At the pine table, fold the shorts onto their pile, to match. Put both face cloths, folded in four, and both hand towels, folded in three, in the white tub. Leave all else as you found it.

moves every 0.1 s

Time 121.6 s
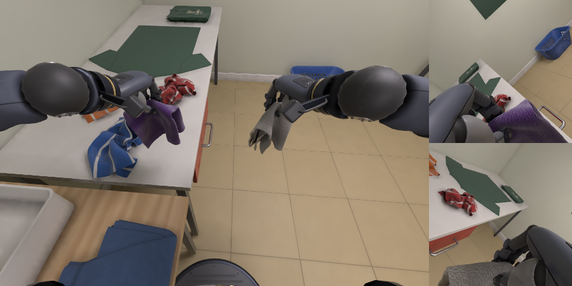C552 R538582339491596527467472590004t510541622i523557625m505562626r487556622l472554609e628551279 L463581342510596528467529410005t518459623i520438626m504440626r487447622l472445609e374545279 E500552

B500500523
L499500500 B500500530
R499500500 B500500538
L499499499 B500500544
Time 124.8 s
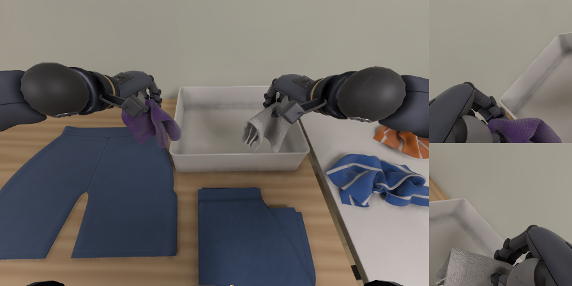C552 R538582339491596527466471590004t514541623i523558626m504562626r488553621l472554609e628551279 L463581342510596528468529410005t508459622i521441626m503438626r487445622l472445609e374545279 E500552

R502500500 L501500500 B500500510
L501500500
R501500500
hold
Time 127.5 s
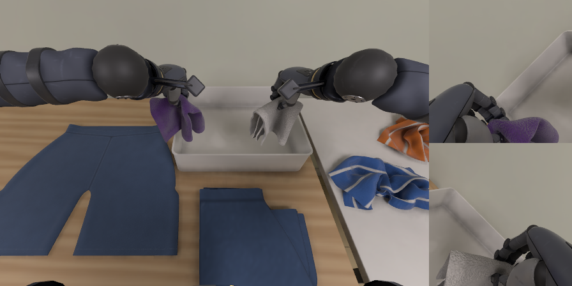C552 R544583348496598521478479595004t514541623i523558625m504562626r488553621l472554609e626551282 L482581348504598521478522405005t508460622i521442625m503439626r487445622l472445609e391541298 E500552

R509504512496508498500 L529498509496492502500
R507505510495508498500 L524500507495493502500l500501500
R506509507495507499500 L520503505495494501500
R505514504495505499500t505526487 L516509504495495500500
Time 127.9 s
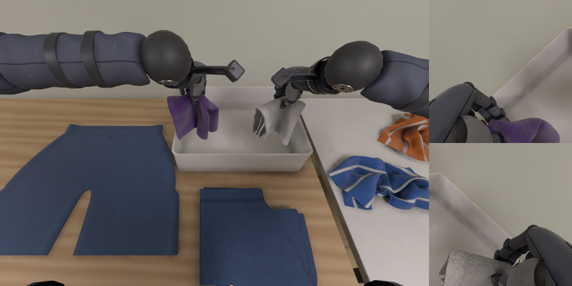C552 R548586351500599514488486598004t514541623i523558625m504561626r488554621l472554609e624551285 L492582351500599514488514402005t507460623i521443625m503439626r487445622l472446609e406538308 E500552

R505523501495504500500 L513521503495496500500t511472487
R504531501495503500500e500508500 L510532502495497500500e514514509
R504536502495502500500e499509501 L507538502495498500500e510516507
R502537502495502500500 L505539502494498499500e506517505
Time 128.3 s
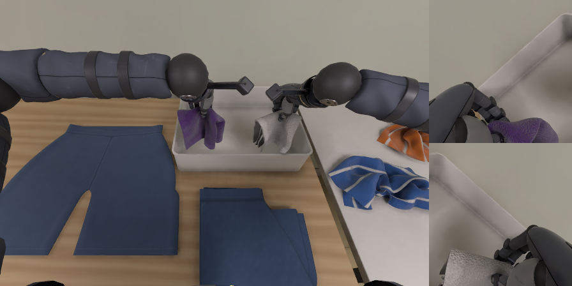C552 R549600352500600506492494599004t513541623i523558625m504561626r488554622l472554609e623554286 L496596351500600506491506401005t507460623i521443625m503439626r487445622l472446609e413543312 E500552

R501536502493502500500 L502537502493498500500
R500533502492501500500 L501532502493498500500
R499526501494501500500 L500525502494499500500
R500518501496501500500 L499517501496499500500
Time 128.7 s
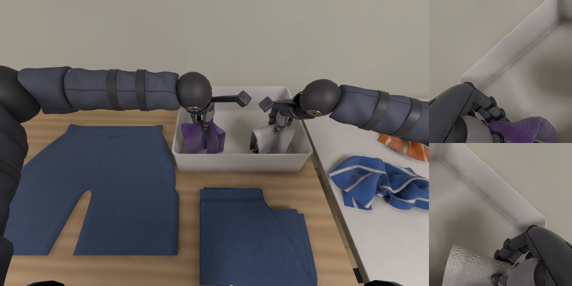C552 R549613352500600496494504600004t513541623i523558625m504561626r488554622l472554609e621559288 L496609352500600497494497400005t507461623i521443625m503439626r487445622l472446609e415550313 E500552

R500509500 L499508500498500500500
R500502499499500500500 L500502500499500500500
hold
hold
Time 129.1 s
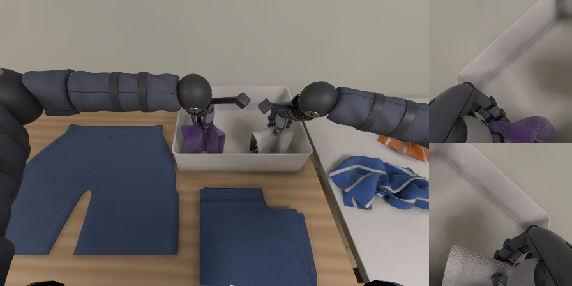C552 R550615352500600495494505600004t513541623i523558625m504561626r488554622l472554609e621560289 L496610352500600495494495400005t507461623i521444625m503440626r487445622l472446609e415552314 E500552

hold
hold
R499499500 L499499500
hold
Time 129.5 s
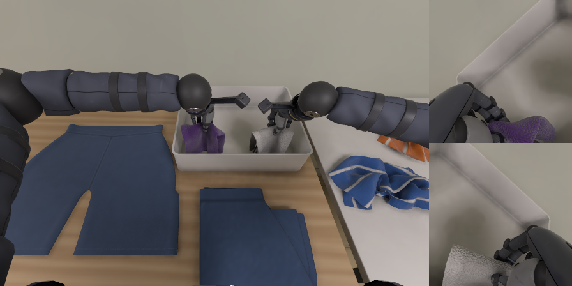C552 R549615352500600495494505600004t513541623i523558625m504561626r488554622l472554609e621560289 L496610352500600495494495400005t507461623i521444625m503440626r487445622l472446609e415552314 E500552

hold
hold
hold
hold
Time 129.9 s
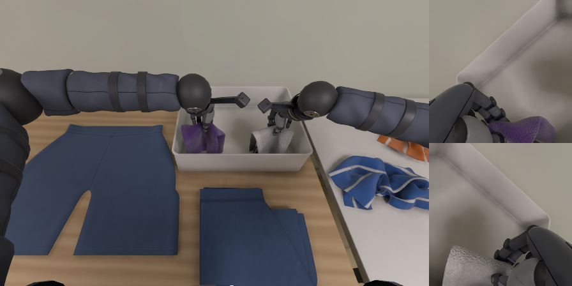C552 R549615352500600495494505600004t513541623i523558625m504561626r488554622l472554609e621560289 L496610352500600495494495400005t507461623i521444625m503440626r487445622l472446609e415552314 E500552

hold
hold
hold
hold
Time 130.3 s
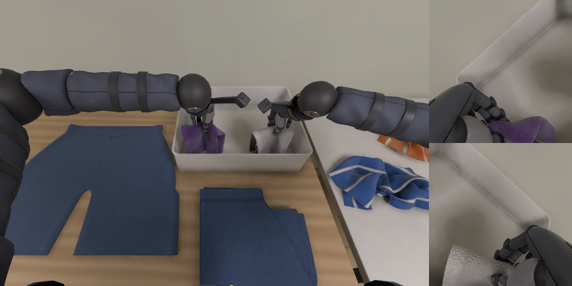C552 R549615352500600495494505600004t513541623i523558625m504561626r488554622l472554609e621560289 L496610352500600495494495400005t507461623i521444625m503440626r487445622l472446609e415552314 E500552

hold
hold
R500503502498500500500 L500505500497500500500
R500507504496500500500 L500511502495500500500
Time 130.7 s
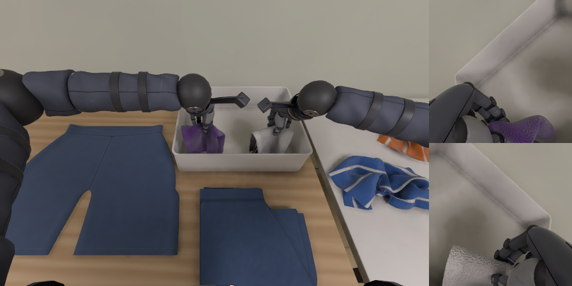C552 R549615353500600494494506600004t513541623i523558625m504561626r488554622l472554609e621560289 L496611352500600494494494400005t507461623i521444625m503440626r487445622l472446609e415552314 E500552

R500512506493500500500 L500516505493500500500
R500515508491500500500 L500519508491499500500
R500515512490500500500 L500518512490499500500
R500515514488500500500 L500517514488500500500
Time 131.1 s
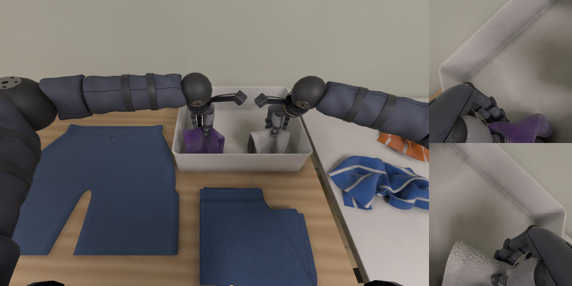C552 R549622357500598479494521598004t513541623i523558625m504561626r488554621l472554609e617562293 L496619356500598479494479402005t507461623i521444625m503440625r487446622l472446609e418556314 E500552

R500515516488500500500 L500516516488500500500e513505504
R499514517488500500500e481501517 L500516517488500500500
R500514516488500500500 L500516517488500500500
R500514516489500500500 L500517517488500500500
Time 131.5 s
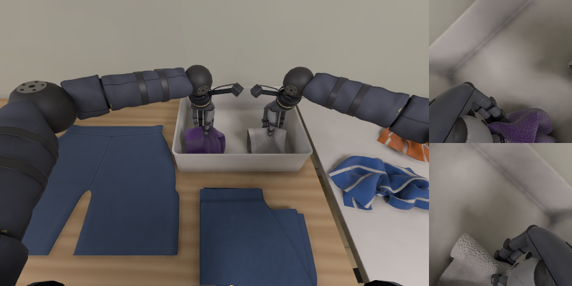C552 R549628363500592462494538592004t513540623i523557625m504561625r488554621l472554609e609563300 L496626362500592461494461408005t507462623i521445624m503440625r487446622l472446609e425559316 E500552

R500517514489500500500 L500517517489500500500
R500516515489500500500 L500517516489500500500
R500515515489500500500 L500517515489500500500
R500515515490500500500 L499517515489500501500
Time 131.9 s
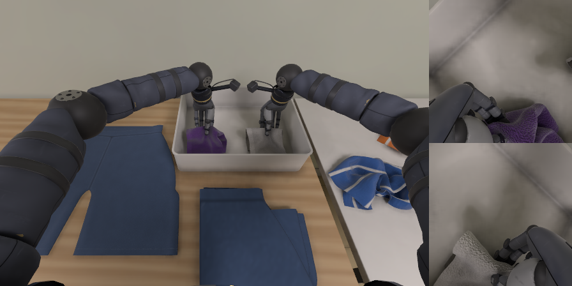C552 R549634368500586448494552585004t514540623i523557625m504561625r488553621l472554609e597567307 L496633368500585448494448415005t507462623i521445624m503441625r487447622l472446609e436565318 E500552

R500515513490501500500 L499517515490500501500
R500514512490501500500 L500516514491500500500
R500512511492500499500 L500513511492499500500
R500509508494500499500 L499509507495499500500
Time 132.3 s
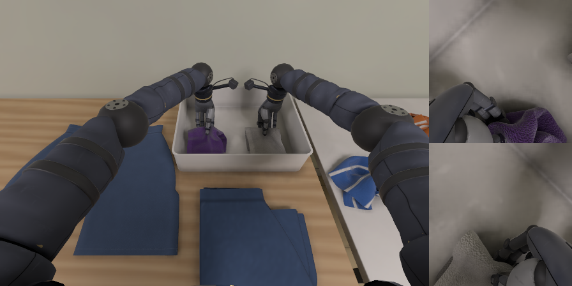C552 R549640373500576436494564576004t513540623i523557625m504561625r488553621l472554609e583570313 L496640373500576435494436424004t507462623i521445624m503441625r487447622l472446609e456570316 E500552

R501504504497500500500 L499505503498500501500
R501501501499500500500 L498501501499500501500
L499500500
Le494500501
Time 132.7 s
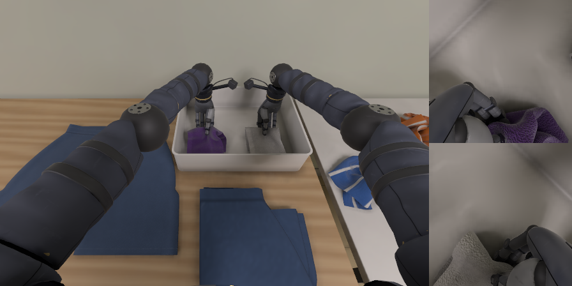C552 R549641374499575434494566575004t513540623i523557625m504561625r488553621l472554609e578571314 L496640374500576434494435425004t507462623i521445624m503441625r487447622l472446609e467570314 E500552

Le491499502
Le496500500
Le499500499
Le499500499
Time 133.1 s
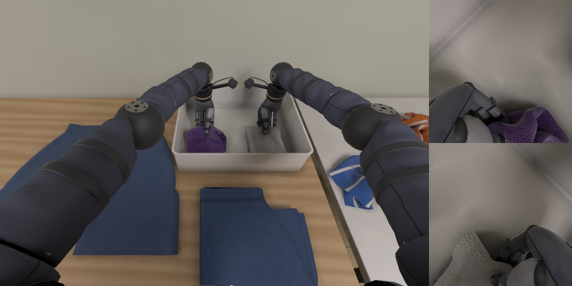C552 R549640374500575434494566575004t513540623i523557625m504561625r488553621l472554609e579571314 L496640374500576435494435424004t507462623i521445624m503441625r487447622l472446609e465569315 E500552

Le500499499
Le500500499
Re498497500 Le500500499
L500500499e500499498
